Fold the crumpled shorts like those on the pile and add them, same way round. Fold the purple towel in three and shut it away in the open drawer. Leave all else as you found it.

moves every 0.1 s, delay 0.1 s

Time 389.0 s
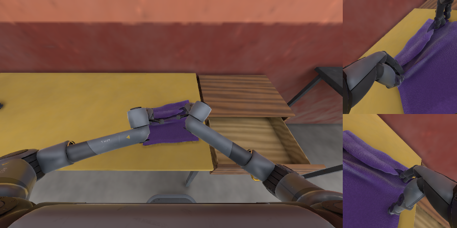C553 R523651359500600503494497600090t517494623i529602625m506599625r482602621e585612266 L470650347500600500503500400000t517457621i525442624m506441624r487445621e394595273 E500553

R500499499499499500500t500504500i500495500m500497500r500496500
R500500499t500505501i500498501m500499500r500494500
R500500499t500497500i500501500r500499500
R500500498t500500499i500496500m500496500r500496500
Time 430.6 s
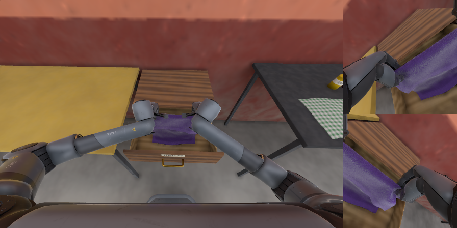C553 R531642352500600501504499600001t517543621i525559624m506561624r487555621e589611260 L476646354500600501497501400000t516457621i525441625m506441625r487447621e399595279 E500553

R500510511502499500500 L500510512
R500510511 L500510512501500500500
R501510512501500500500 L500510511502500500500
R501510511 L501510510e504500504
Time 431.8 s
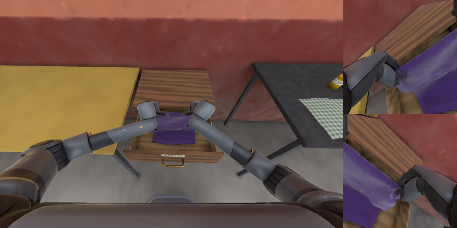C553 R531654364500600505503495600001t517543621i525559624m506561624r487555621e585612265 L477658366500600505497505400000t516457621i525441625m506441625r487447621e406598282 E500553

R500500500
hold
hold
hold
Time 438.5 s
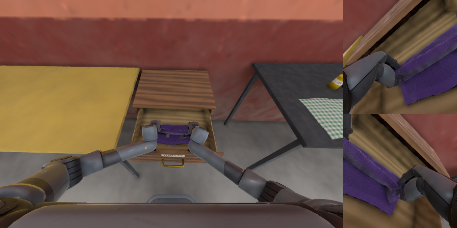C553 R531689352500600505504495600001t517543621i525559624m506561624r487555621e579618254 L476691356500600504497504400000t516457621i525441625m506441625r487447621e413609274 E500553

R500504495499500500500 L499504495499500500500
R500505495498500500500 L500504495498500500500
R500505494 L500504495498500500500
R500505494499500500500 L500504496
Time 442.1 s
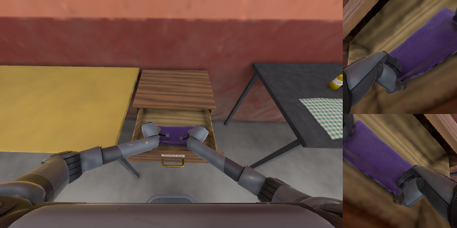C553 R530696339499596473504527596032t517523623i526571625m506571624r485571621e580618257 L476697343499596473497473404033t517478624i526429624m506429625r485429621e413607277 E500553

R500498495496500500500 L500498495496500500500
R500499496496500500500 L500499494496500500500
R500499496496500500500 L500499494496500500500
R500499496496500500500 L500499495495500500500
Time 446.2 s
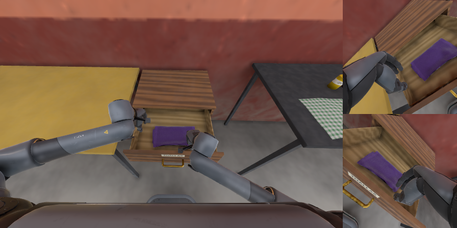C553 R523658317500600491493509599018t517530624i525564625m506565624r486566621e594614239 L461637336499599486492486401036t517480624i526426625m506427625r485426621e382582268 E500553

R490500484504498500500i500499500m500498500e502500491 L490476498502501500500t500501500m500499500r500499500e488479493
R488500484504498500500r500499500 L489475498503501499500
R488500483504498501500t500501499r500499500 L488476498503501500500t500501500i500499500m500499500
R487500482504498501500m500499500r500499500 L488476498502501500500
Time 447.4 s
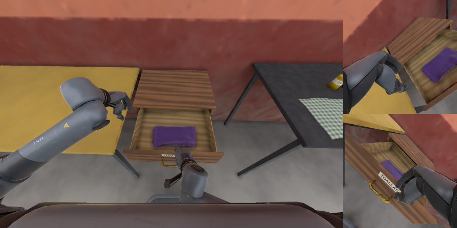C553 R507659297499600506485493599013t517532623i525561625m506562624r486562621e591615226 L448608334500600498487498401040t516482624i526425625m506425625r485425621e384594252 E500553

R491501489502499501500t500499500i500500501m500499500 L493489499e542538502
R493501491502499501500t500502500i500499500 L494491499501500500500e535527504
R494501492501499500500t500499500m500499500 L495492499501500500500e528519505
R496500495t500500501 L497494499e518511504
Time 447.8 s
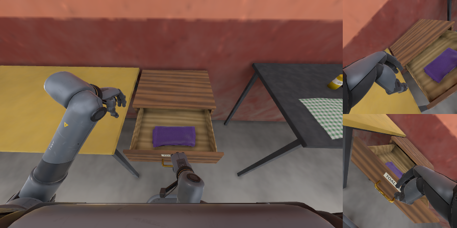C553 R503659292498600510483490598011t517533623i525561625m506561624r486561621e589615223 L444603333501600499487499401041t516482624i526424625m506424625r485424621e401612252 E500553

Rt500499500
hold
hold
R500500500
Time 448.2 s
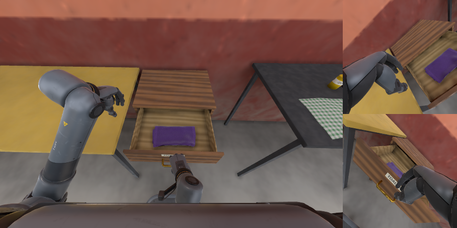C553 R502659291498600510483490598011t517533623i525560624m506561624r486561621e589615223 L443602333500600500487500401041t516482624i526424625m506424625r485424621e406614253 E500553

R500503500 L500503500
R500508500e501508501 L500508500e500508500
R500515500e501516501 L500516500e500517501
R500522500e501521501 L500522500e500522500
R500526500e501521500 L500526500e500522496
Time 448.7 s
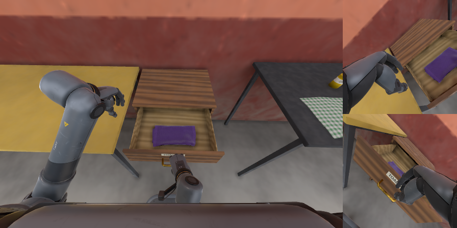C553 R502659291498600510483490598011t517533623i525560624m506561624r486561621e589615223 L443602333500600500487500401041t516482624i526424625m506424625r485424621e406614252 E500553

R500524500e500520499 L500524500e500521497
R500521500e500520499 L500521500e500520499
R500519500e501520500 L500519500e500520501
R500521500e501520500 L500521500e500521500
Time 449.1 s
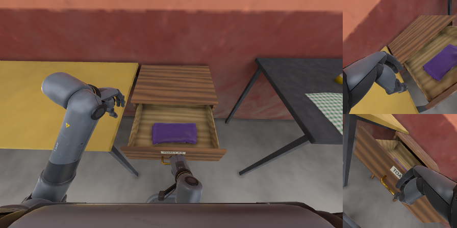C553 R502661291498600510483490598011t517533623i525560624m506561624r486561621e589615223 L443603333500600500487500401041t516482624i526424625m506424625r485424621e406615251 E500553

R500520500e500520500 L500520500e500521501
R500519500e500521500 L500519500e500521501
R500520500e500521500 L500520500e500521501
R500521500e500521500 L500521500e500521501
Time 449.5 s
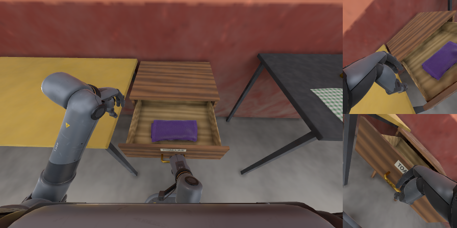C553 R502661291498600510483490598011t517533623i525560624m506561624r486561621e589615223 L443603333500600500487500401041t516482624i526424625m506424625r485424621e406615251 E500553

R500517500e500521500 L500517500e500520504
R500510500e501516500 L500509500e500515506
hold
hold
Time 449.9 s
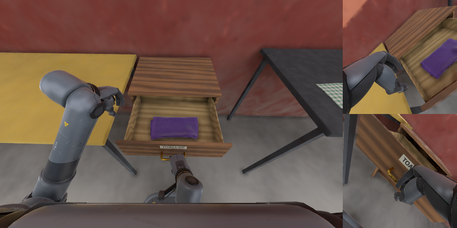C553 R502659291498600510483490598011t517533623i525560624m506561624r486561621e589615223 L443602333500600500487500401041t516482624i526424625m506424625r485424621e406614252 E500553

hold
hold
R500500500
R499502500501500500500t500501500
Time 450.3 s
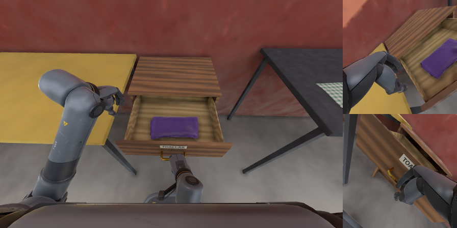C553 R502659291498600510483490598011t517533623i525560624m506561624r486561621e589615223 L443602333500600500487500401041t516482624i526424625m506424625r485424621e406614253 E500553

R497505499504501501500t501505499i500498500m500499500
R496508498505503501500t500501500i500499500m500499500
R496508498506503501500i500500501
R496508498506503501500i500501500r500499500
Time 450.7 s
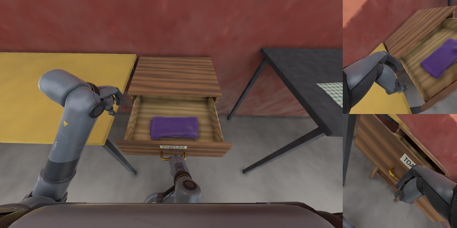C553 R501661291497599515486485598008t517535623i525559624m506560624r486561621e588616222 L443602333500600500487500401041t516482624i526424625m506424625r485424621e406614253 E500553

R496508499506503501500
R497507499506502501500
R498506499506502500500
R498505499505503500500t500501500i500499500
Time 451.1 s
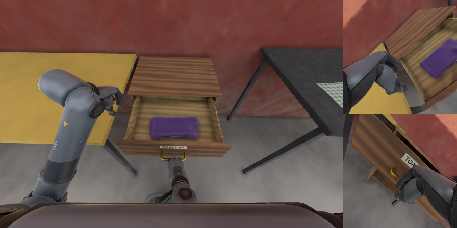C553 R500664291497597524489476596009t517534623i525560624m506560624r486560621e587616221 L443602333500600500487500401041t516482624i526424625m506424625r485424621e406614253 E500553

R498503499505503501500t500505499i500497500m500499500
R499502500505502501500t500501500i500499500m500499500
R500502502504502500500t500499500
R500501503i500501500
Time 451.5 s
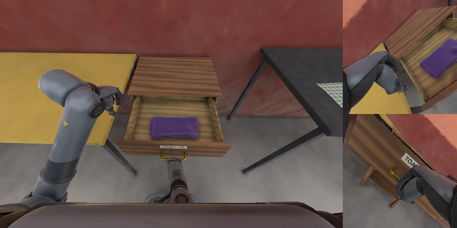C553 R499666291498595531493469595006t517536623i525558624m506559624r486560621e585617220 L443602333500600500487500401041t516482624i526424625m506424625r485424621e406614253 E500553

R500501504501501500500
R500500505501501500500
R500500506502502500500
R500500506
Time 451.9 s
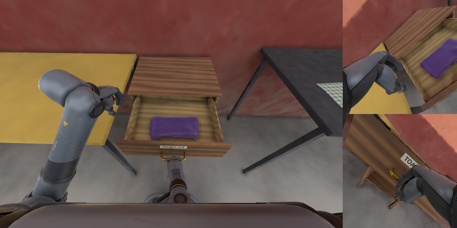C553 R499666293499594533495467594007t517535623i525559625m506557624r486560621e584617220 L443602333500600500487500401041t516482624i526424625m506424625r485424621e406614253 E500553

R500501507501501500500m500504501
R500501509501502501500m500506502
R501501510501502500500m500509504
R501502511501501500500m500512505
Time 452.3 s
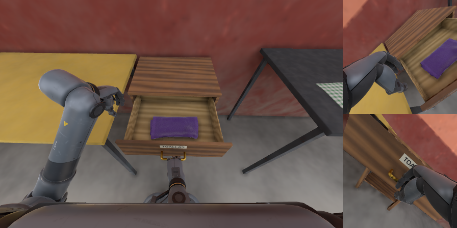C553 R499666295499594535498465594004t517534623i525559625m506551621r486558620e583618221 L443601333500600500487500401041t516482624i526424625m506424625r485424621e406614253 E500553

R501502511m500514506
R501501511501500500500m500516506
R501501512m500517506
R501501513m500518506
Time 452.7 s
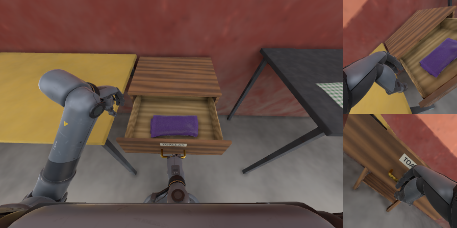C553 R499666298499593537499463593004t517534623i525559625m506552622r486559621e582619222 L443601333500600500487500401041t516482624i526424625m506424625r485424621e406614253 E500553

R501501513500501500500m500519506
R500501513501501500500m500519506
R500500513m500519505
R501501513m500518505
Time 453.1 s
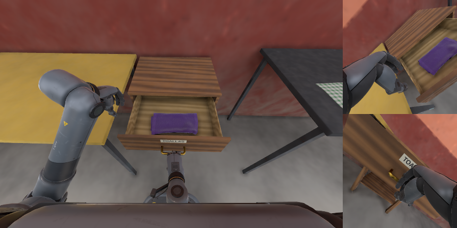C553 R499666302500592538500462592007t517534623i525559625m506557624r486560621e581620224 L443601333500600500487500401041t516482624i526424625m506424625r485424621e406614253 E500553

R501501514500500500500
R501502515
R501502515500500500500e500501511
R501503512500500500500
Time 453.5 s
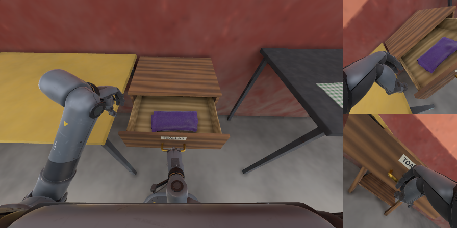C553 R499665306500592539500461592009t517535623i525559625m506561625r486560621e580620226 L443601333500600500487500401041t516482624i526424625m506424625r485424621e406614253 E500553

Rm500512503
R501503505
Rm500511503
Rm500510503
R501503505
R501503507m500509503
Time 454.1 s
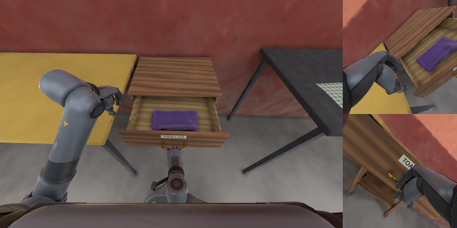C553 R499665307500592540500460592009t517534623i525559625m506561625r486560621e580620228 L443602333500600500487500401041t516482624i526424625m506424625r485424621e406614253 E500553

R501504509
R501504511
R501504513
R501504514m500510503
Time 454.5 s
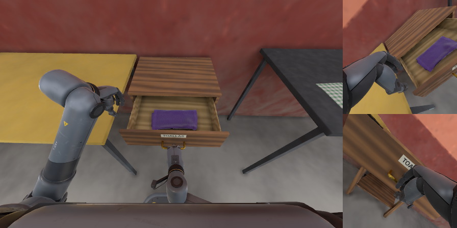C553 R499665309500592540500460592008t517534623i525559625m506560625r486560621e579621229 L443602333500600500487500401041t516482624i526424625m506424625r485424621e406614253 E500553

R501504515
R501505517
R501505518m500510504
R501505518
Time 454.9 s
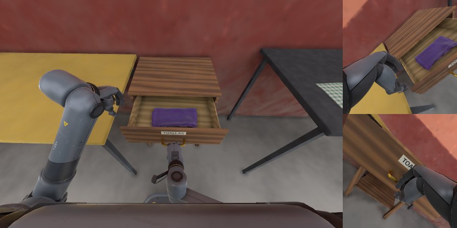C553 R499665314500591540500460591008t517534623i525559625m506559625r486560621e578621231 L443602333500600500487500401041t516482624i526424625m506424625r485424621e406614253 E500553

R501505519
R501506519
R501506519
R501506519
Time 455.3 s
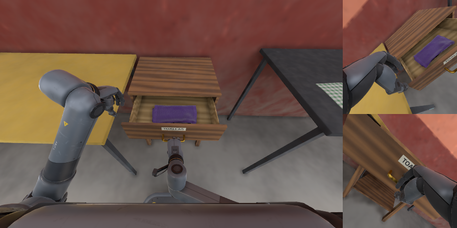C553 R499665321500591541500459591008t517534623i525559625m506559625r486560621e577622235 L443602333500600500487500401041t516482624i526424625m506424625r485424621e406614253 E500553

R501506520e499501514
R501507519e499500514
R501507519
R501507519m500510503
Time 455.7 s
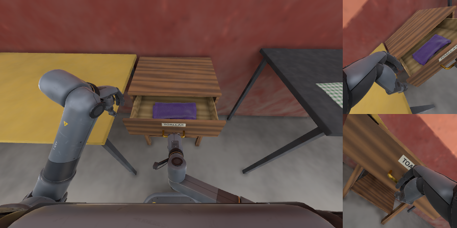C553 R500665327500591541500459591008t517534623i525559625m506559625r486560621e576622239 L443601333500600500487500401041t516482624i526424625m506424625r485424621e406614253 E500553

R501507519
R501507519
R501507519
R501507519
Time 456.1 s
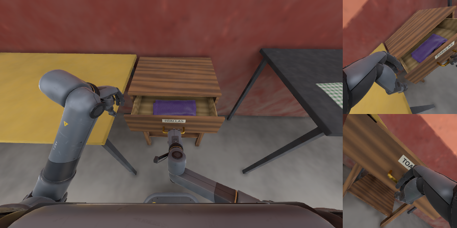C553 R500665334500591541500459591008t517534623i525559625m506559625r486560621e575622243 L443602333500600500487500401041t516482624i526424625m506424625r485424621e406614253 E500553

R501508519m500511503
R501508519
R501508519
R501508519
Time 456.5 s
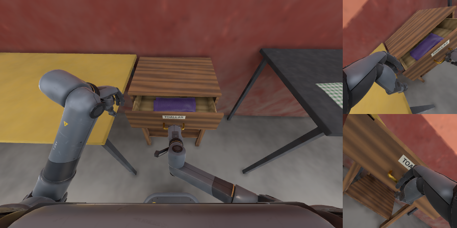C553 R500665340500591541500459591008t517534623i525559625m506559624r486560621e573622247 L443602333500600500487500401041t516482624i526424625m506424625r485424621e406614253 E500553

R501508518e498498514
R501508519
R501508519
R501508519m500509503
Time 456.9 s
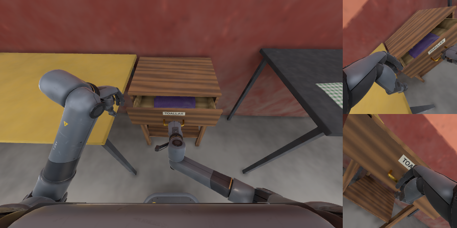C553 R500665347500591541500459591008t517534623i525559625m506560625r486560621e572622252 L443602333500600500487500401041t516482624i526424625m506424625r485424621e406614253 E500553

R501508518498500501500
R501508519
R501508519498499500500
R501509518m500508504
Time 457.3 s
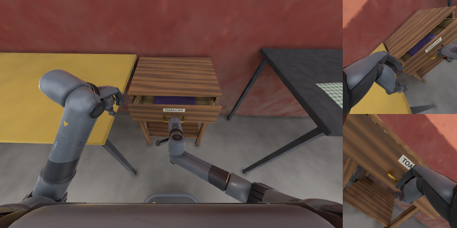C553 R500665353500591541501459591008t517534623i525559625m506560624r486560621e570621255 L443601333500600500487500401041t516482624i526424625m506424625r485424621e406614253 E500553

R501509517
R501509515
R501509514m500507503
R501509513
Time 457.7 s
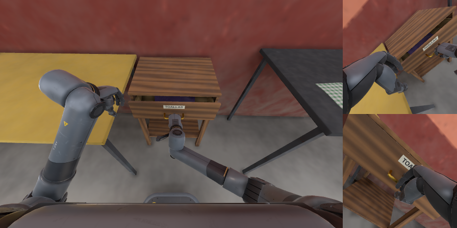C553 R501665359500591542500458591008t517534623i525559625m506560625r486560621e569621259 L443601333500600500487500401041t516482624i526424625m506424625r485424621e406614254 E500553

R501510511
R501510510
R501510508
hold
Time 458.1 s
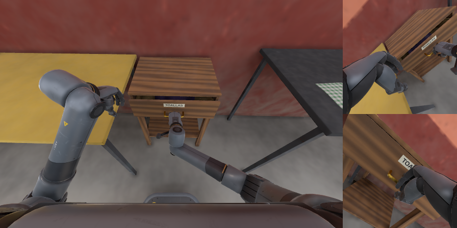C553 R501665362500591542500458591008t517534623i525559625m506559625r486560621e567620261 L443601333500600500487500401041t516482624i526424625m506424625r485424621e406614254 E500553

hold
hold
R500510504m500508502
R500510505
R501510506
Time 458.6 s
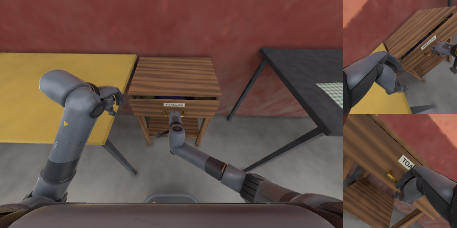C553 R501665363500591542500458591008t517534623i525559625m506559624r486560621e567620262 L443601333500600500487500401041t516482624i526424625m506424625r485424621e406614254 E500553

R501510507
R501510507e500498507
R501510507
R501510507
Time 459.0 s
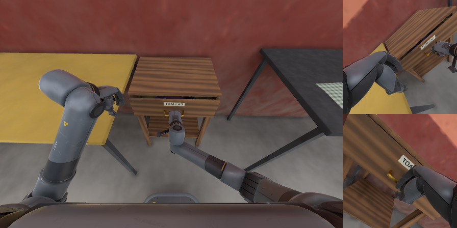C553 R501665365500591542500458591008t517534623i525559625m506559624r486560621e567620263 L443601333500600500487500401041t516482624i526424625m506424625r485424621e406614254 E500553

R501510507
R501510507m500508504
R501510507
R501510507
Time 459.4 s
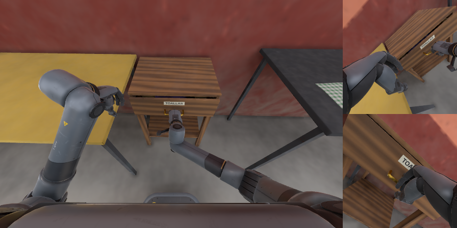C553 R501665366500591542500458591008t517534623i525559625m506559625r486560621e567619264 L443601333500600500487500401041t516482624i526424625m506424625r485424621e406614254 E500553

R501510507m500508503
R501510507
R501510507
R500510506
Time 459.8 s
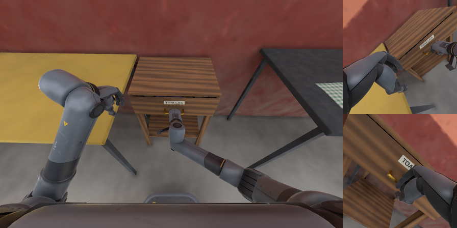C553 R501665368500591542500458591008t517534623i525559625m506559625r486560621e566619265 L443601333500600500487500401041t516482624i526424625m506424625r485424621e406614254 E500553

R500510506
R501510507
R501511507 L500502503
R501511507
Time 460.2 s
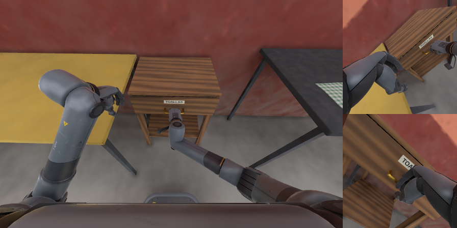C553 R501665369500591542500458591008t517534623i525559625m506559625r486560621e566619266 L443601333500600500487500401041t516482624i526424625m506424625r485424621e406614254 E500553

R501511507
R501511507m500509503
R501511507
R501511508
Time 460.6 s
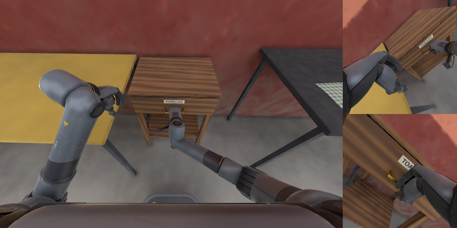C553 R501665371500591542500458591006t517534623i525559625m506556623r486560621e565618267 L443601334500600500487500401041t516482624i526424625m506424625r485424621e406614254 E500553

R501511508m500513505
R501512509m500515505
R501512510i500502501m500516506
R500503502499500500500m500518506
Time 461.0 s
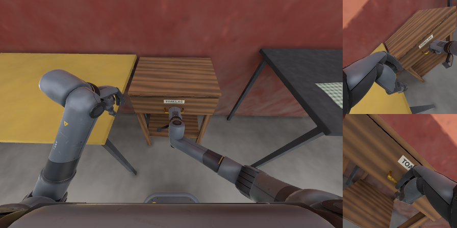C553 R501665372500591542501458591004t517534623i524557624m506553622r486558620e565618268 L443601334500600500487500401041t516482624i526424625m506424625r485424621e406614254 E500553

Ri500504501m500520507
Rm500518506
Ri500501500
Rm500519506
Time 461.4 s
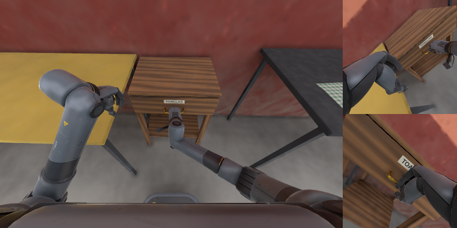C553 R501665370501591542501458591007t517534623i525559625m506556624r486560621e565619266 L443601333500600500487500401041t516482624i526424625m506424625r485424621e406614253 E500553

hold
Rm500520505
R500503504m500520506
R499503503m500521506
R499503502
R499502500m500521505
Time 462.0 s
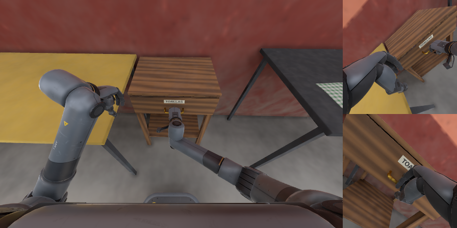C553 R501665370501591542501458591007t517535623i525559625m506558625r486560621e565619266 L443601333500600500487500401041t516482624i526424625m506424625r485424621e406614253 E500553

R499501499m500520505
R499500498499499500500t500499501i500501500m500518504r500501500
R500499497498498500500
R501498495t500498500i500502500m500514502r500502500 Lt500502500i500499500m500499500r500499500
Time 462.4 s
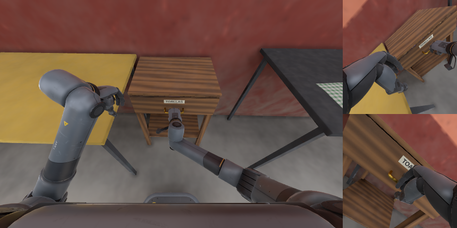C553 R500664367500591541501459591013t517534624i525560625m506567627r486560621e565619265 L443602333500600500487500401041t516482624i526424625m506424625r485424621e406614253 E500553

R502497493498499500500m500510501
R503495491498500500500t500497500i500503500m500506500r500503500 Lt500503500i500498500m500498500r500497500
R505493488497500500500t500497500i500503500m500499498r500503500 Li500498500
R507491487496500500500t500496500i500504500m500491497r500504500 Li500498500m500498500
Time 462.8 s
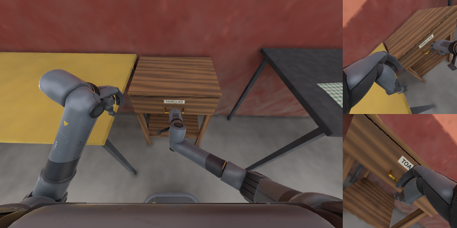C553 R501663364500592539500461592022t517532624i525562625m506577628r486563621e567619262 L443602333500600500487500401045t516484624i526423625m506423625r485423621e406614253 E500553

R508489486496500500500t500496500i500504500m500491497r500504500 Lt500502500i500498500m500498500r500498500e513507502
R508488485496500500500t500496500i500504500m500494498r500504500 Li500498500m500498500e500500500
R509487485496500500500t500496500i500504500m500499499r500504500 Lt501503500i500497500m500498500r500497500
R509486484496500500500t500497500e514498493 Lm500498500
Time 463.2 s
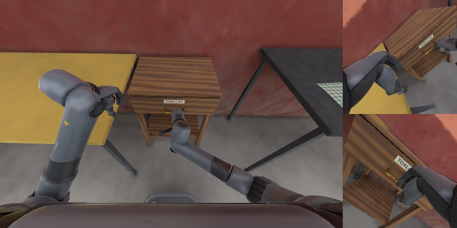C553 R505658357499594533500467594024t517527624i525567625m506568625r486568621e572620258 L443602333500600500487500401049t516486624i527421625m506420625r484420621e407615253 E500553

R511486484497500499500t500495500i500504500m500503500r500504500 Lt500503500i500497500m500497500r500497500
R511486485496500499500t500497500i500502500m500502500r500502500
R511486486496500500500t500495500i500505500m500505500r500505500 Lt500503500i500497500m500497500r500497500
R510486487497500500500t500498500i500502500m500502500r500502500
